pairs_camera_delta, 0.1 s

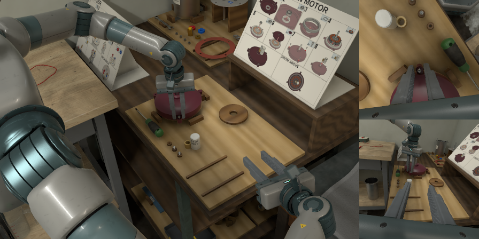R 200 105 1075, -32 -38 87, 93 -29 22, 40. L -3 -18 1503, 8 75 65, -100 8 3, 22. Base. Camera 1055, -8 -75 -66

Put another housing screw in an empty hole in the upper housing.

R: position x=+0 y=+0 z=+0 | L: position x=-3 y=-4 z=-19 rotation rx=-0.5 ry=-4.5 rz=-3.9 | base forward=+0 left=+0 turn_left=+0.0
